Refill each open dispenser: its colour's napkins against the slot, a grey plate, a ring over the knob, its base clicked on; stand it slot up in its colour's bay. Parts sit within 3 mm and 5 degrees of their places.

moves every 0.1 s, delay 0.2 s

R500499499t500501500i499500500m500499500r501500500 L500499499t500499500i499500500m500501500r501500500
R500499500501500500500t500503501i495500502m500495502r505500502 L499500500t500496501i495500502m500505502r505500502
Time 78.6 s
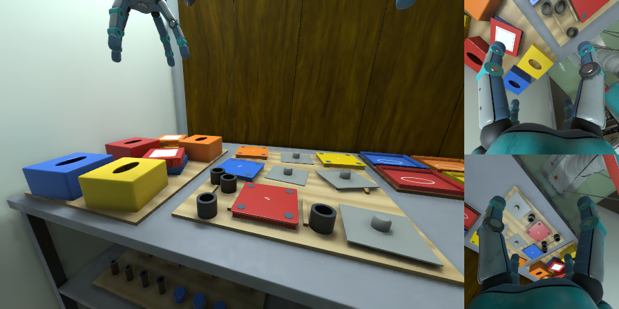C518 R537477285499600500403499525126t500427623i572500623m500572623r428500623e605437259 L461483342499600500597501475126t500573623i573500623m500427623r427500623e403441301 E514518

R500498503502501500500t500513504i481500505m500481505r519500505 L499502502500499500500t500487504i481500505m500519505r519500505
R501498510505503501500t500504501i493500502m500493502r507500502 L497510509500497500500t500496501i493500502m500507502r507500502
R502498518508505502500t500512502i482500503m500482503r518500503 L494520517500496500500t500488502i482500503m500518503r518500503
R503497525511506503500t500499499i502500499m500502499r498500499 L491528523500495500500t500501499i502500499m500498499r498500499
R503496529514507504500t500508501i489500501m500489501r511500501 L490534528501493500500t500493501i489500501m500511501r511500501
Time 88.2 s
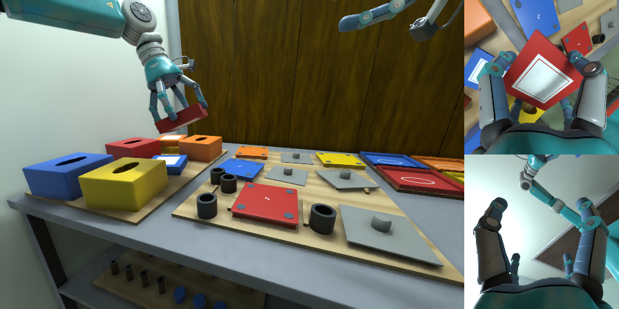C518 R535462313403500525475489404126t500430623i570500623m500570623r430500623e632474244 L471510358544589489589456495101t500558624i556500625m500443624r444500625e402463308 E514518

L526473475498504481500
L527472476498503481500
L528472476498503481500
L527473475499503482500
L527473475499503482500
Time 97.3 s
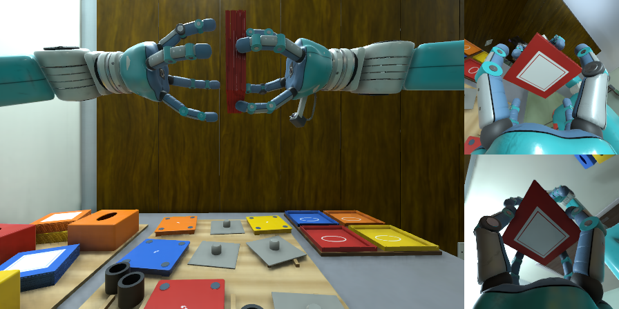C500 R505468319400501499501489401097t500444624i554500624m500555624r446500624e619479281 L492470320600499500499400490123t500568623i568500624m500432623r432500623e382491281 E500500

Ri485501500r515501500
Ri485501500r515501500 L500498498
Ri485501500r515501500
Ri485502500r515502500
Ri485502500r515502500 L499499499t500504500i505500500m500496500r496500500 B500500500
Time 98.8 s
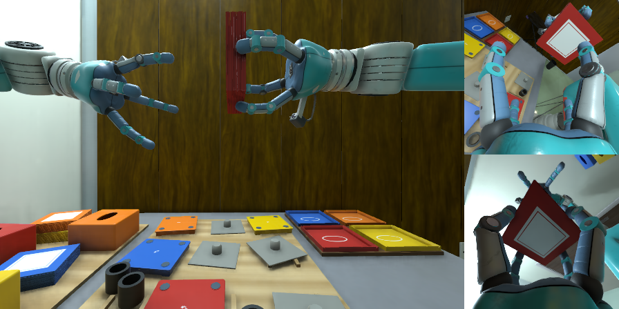C500 R505468319400501499501488401097t500444624i554500624m500555624r446500624e618479281 L466482325596529500529405491126t500573623i572500624m500427623r427500623e371483271 E500500

Ri485502500r515502500 L454519508499500517500e495488492
Ri485502500r515502500 L455519509500499517500e497491495
Ri485502500r515502500 L455520509500499517500e498492496
Ri485502500r515502500 L454519509500500517500e500492499
Ri485502500r515502500 L455519509500500517500
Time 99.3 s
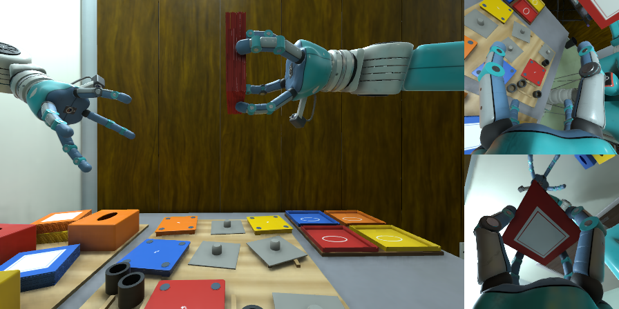C500 R505469319400501499501488401097t500444624i554500624m500555624r446500624e618479281 L440494330581558500558419492126t500572623i572500624m500427623r427500623e367478266 E500500

Ri485502500r515502500 L455519509500500517500
Ri485502500r515502500 L455520508500499517500
Ri485502500r515502500 L455520508500499517500
Ri485502500r515502500 L455519509500500517500
Ri485502500r515502500 L455520509500500517500
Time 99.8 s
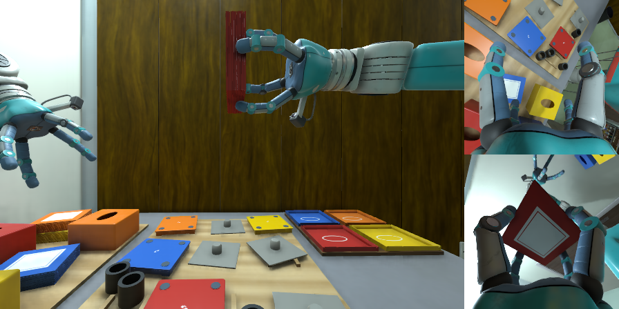C500 R505468319400501499501488401097t500444624i554500624m500555624r446500624e618479281 L414506336559581500580441493126t500572623i572500624m500427623r427500623e368475266 E500500

Ri485502500r515502500 L456520509500499517500
Ri485502500r515502500 L455520509500499517500
Ri485502500r515502500 L455520509500500517500
Ri485502500r515502500 L455522509500500517500
Ri485502500r515502500 L457525509501499516500
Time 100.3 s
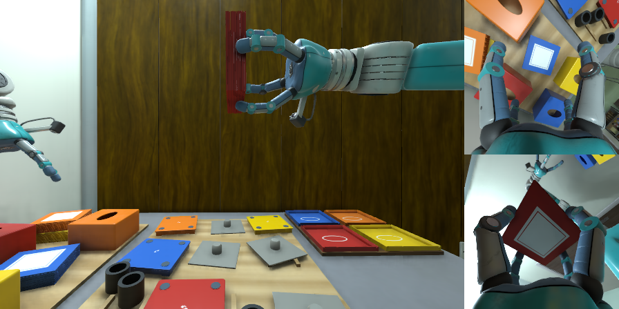C500 R505468319400501499501488401097t500444624i554500624m500555624r446500624e618479281 L389518341531595500595469494126t500572623i572500624m500427623r427500623e370475269 E500500

Ri485502500r515502500 L462528507501499514500
Ri485502500r515502500 L469531505500500512500
Ri485502500r515502500 L479528504500500508500
Ri485502500r515502500 L490518502500500504500
Ri485502500r515502500 L497508500
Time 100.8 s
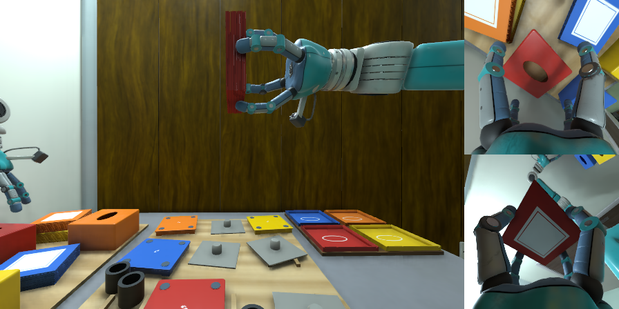C500 R505468319400501499501488401097t500444624i554500624m500555624r446500624e618479281 L366533345504600500600496494126t500572623i572500624m500427623r427500623e373479274 E500500

Ri485503500r515503500
Ri485503500r515503500
Ri485503500r515503500
Ri485503500r515503500
Ri485503500r515503500
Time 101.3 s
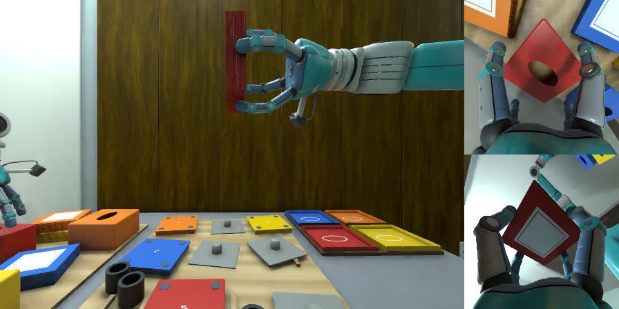C500 R505468319400501499501488401097t500444624i554500624m500555624r446500624e618479281 L363539346500600499600500494126t500572623i572500624m500427623r427500623e374482275 E500500

Ri485503500r515503500
Rt500511501i482503500m500481500r518503500 L500499499
R500498498500500499500t500512500i482503499m500480499r519503499 L501501498501500500500
R499496497500500496500i482503499r519503499 L501504498
R498494496501500492500i482503499r519503499 L502508498
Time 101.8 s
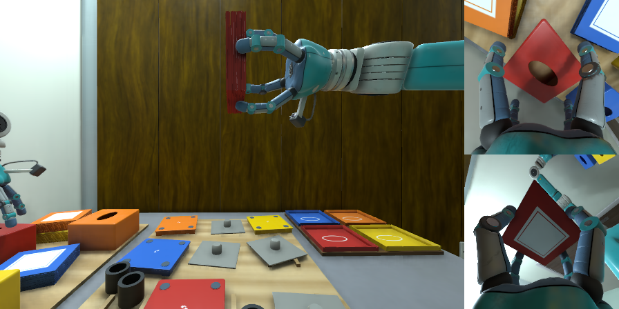C500 R505468319400501499501488401097t500444624i554500624m500554624r446500624e618479281 L363539346500600500600500494126t500572623i572500624m500427623r427500623e374482274 E500500

R498492495501500488500t500510501i483503500m500482500r517503500 L503511498500500501500
R497491494501501485500t500509500i485503500m500484500r515503500 L501511498
R497490494501501485500t500507500i487503500m500486500r513503500 L500509498
R498490494501500486500t500506500i489503500m500488500r512503500 L500506499
R499492496501500489500i490503500r510503500 L500502500t500493500i494500500m500507500r507500500
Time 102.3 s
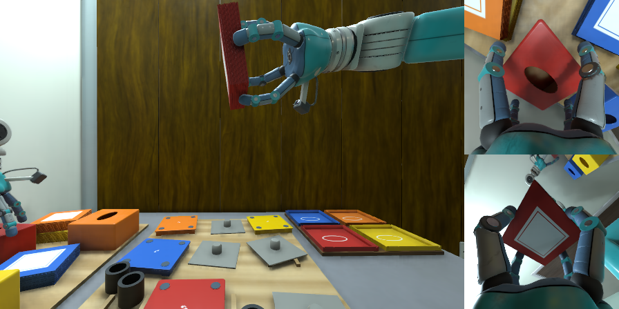C500 R503466318402518499499489401097t500444624i554500624m500554624r446500624e617465279 L364544345499600500600501494126t500572623i572500624m500427623r427500623e373484273 E500500

R499495497501501493500t500505501i491503500m500490501r509503500 Lt500488500i488500500m500512500r512500500
Rt500504501i492502500r508502500 Lt500489500m500512500r512500500
R500498498500500499500i492502501r508502501 Li497500500m500502500r501500500
R500498499t500507500i489503500m500487500r511503500 L500498499t500494503i486500504m500512504r515500504
Rt500511500i484503500m500482500r516503500 Lt500483504i469500504m500530504r532500504
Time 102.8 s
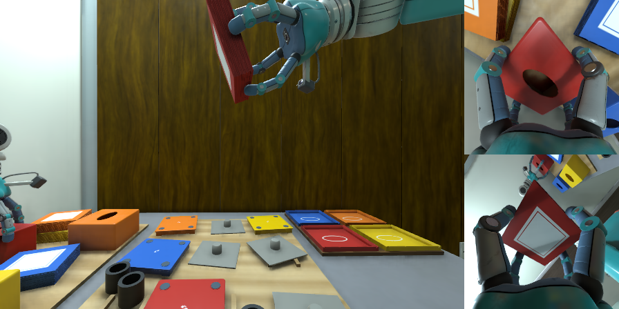C500 R503464316406535501496491400098t500443624i554500624m500555624r445500624e614453277 L364546345499600500600501494114t500564623i565500623m500436623r434500623e373485274 E500500

Rt500514500i479503499m500477499r521503499 Lt500474503i457500501m500543500r545500500
Ri479503499r522503499 Li457500500
Ri480503499m500479499r521503499
Rt500511501i481503500m500480500r519503500 Lt500475501
Rt500510501i483503500m500482500r517503500
Rt500509501i485503500m500484500r515503500
Rt500508500i487503500m500485500r514503500
Rt500507500i488503500m500486500r513503500 L500497499
Ri488503500r512503500 L500493499
